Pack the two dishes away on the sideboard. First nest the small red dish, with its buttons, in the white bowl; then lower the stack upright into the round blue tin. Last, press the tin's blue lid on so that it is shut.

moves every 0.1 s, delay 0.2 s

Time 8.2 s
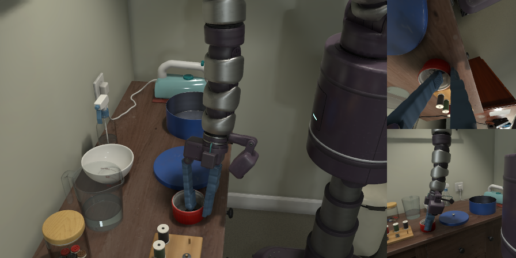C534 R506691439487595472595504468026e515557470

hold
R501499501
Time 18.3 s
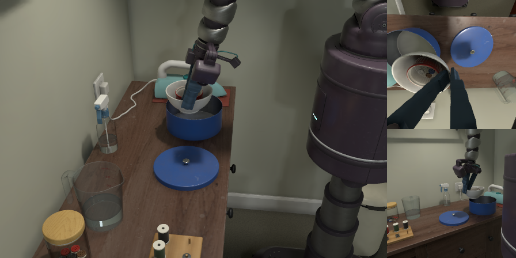C534 R493656519471596499505501400007e525522512

R498497531502510500500
R498496520503506501500
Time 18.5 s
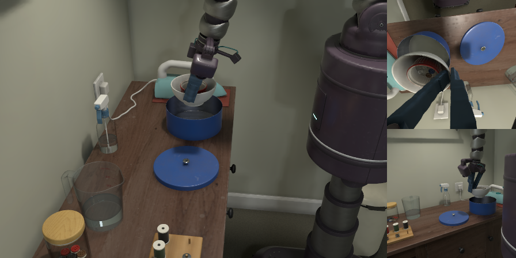C534 R494656530472596503494501400007e525522520

R500496509
R501496502502501500500
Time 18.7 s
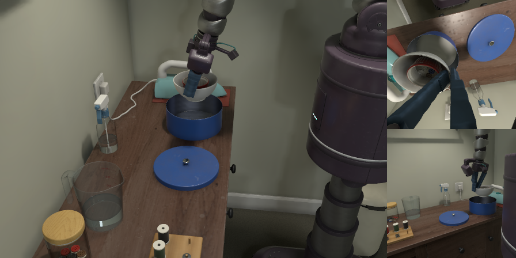C534 R493656537473596505486501401007e526523527

hold
hold
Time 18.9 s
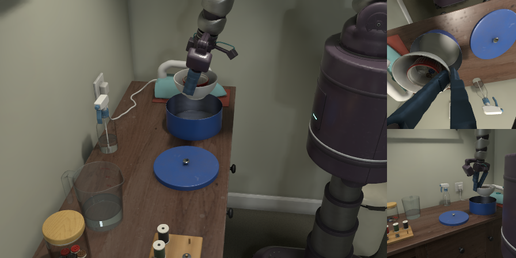C534 R493656540472596506484502401007e526523527

R500497499502500500500
hold
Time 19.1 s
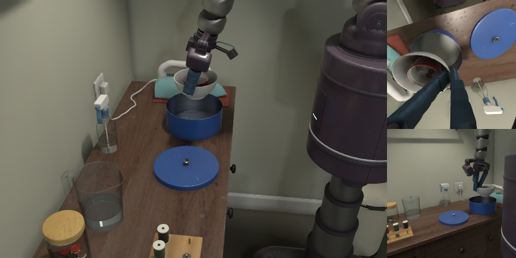C534 R493656540472596507483502401007e526523527

R501503499
R501513498
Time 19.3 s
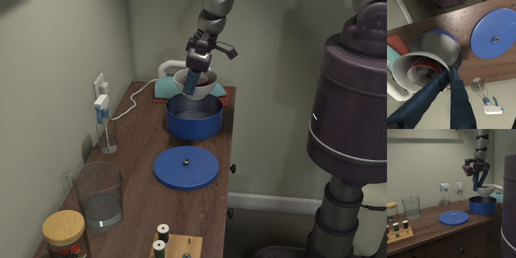C534 R492656540472596507483502401007e526523526

R500523496502500500500
R500529495
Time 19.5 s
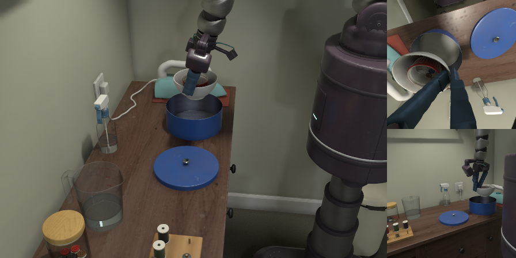C534 R492657540472596507483503401007e525524525

R501532495
R501531496
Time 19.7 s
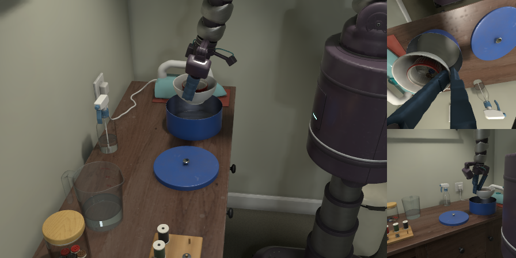C534 R492663539472596507484502401007e522529523

R502526497
R501517498
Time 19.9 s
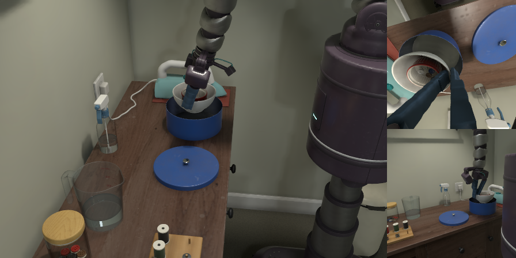C534 R491670538472596507484503401007e519537519

R501512499
R501511499
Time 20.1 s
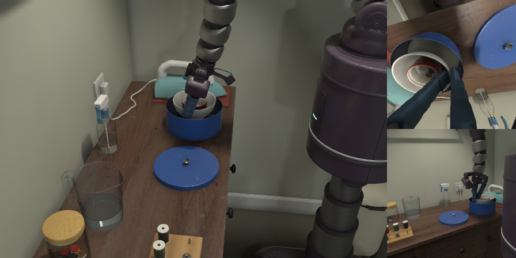C534 R492677537472596507484503401007e517544517

R501506499502500499500
R501500497502500500510
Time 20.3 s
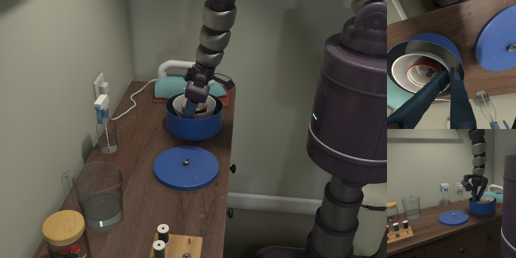C534 R492681537472596508484503401007e516548516

R501499496501500500505
hold
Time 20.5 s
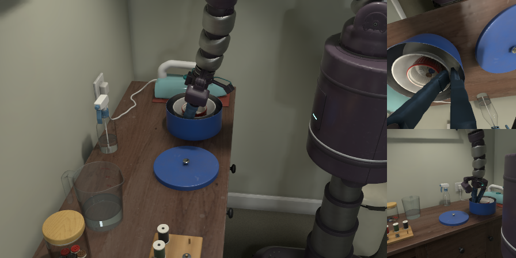C534 R491683537472596508484503401006e516550515

hold
hold
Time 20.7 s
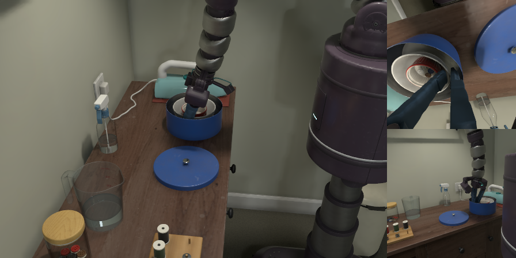C534 R492683536472596508483504401012e516551513

hold
R501498500
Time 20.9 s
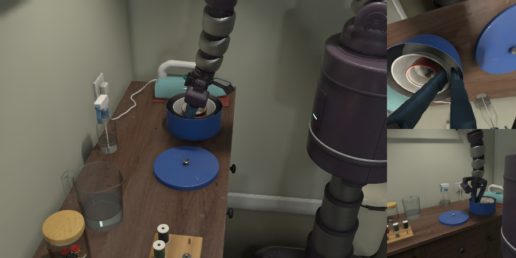C534 R492683536473596509484504401012e516551513

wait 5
R501499499
hold
R500498499
hold
hold
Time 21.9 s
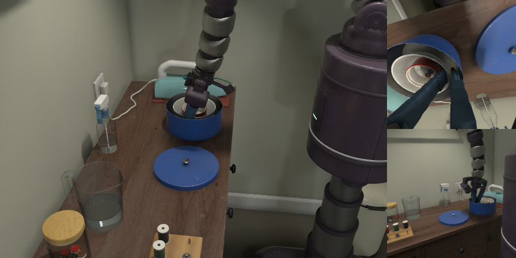C534 R492683536473596509484504401012e516551513

R502492498
R503484498
R503475499
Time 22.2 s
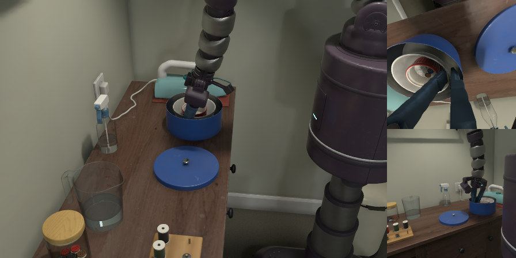C534 R491683536473596509483504401012e516551513

R501470498500500500520
R501472486499500498500
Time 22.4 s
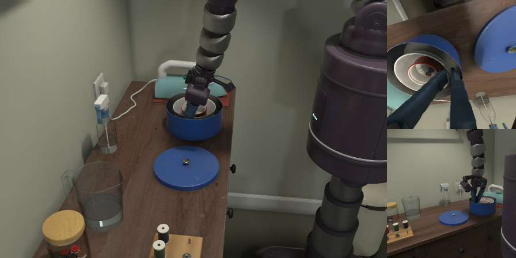C534 R492680536472596509484504401012e517547512

R501479473498500495500
R501490462498500493500
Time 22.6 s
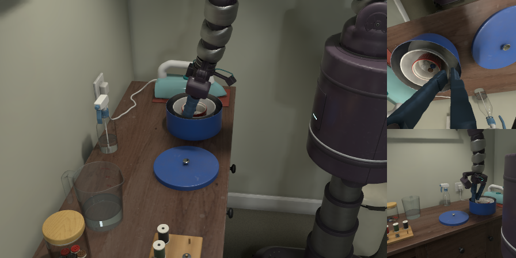C534 R492674536472595509484504401016e518541513

R500499454498500492500
R501502451498500491500
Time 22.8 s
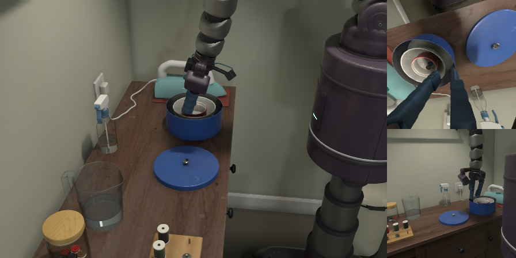C534 R492669530474596508484504401032e519535512

R501502451497500491500
R500505451497500491500
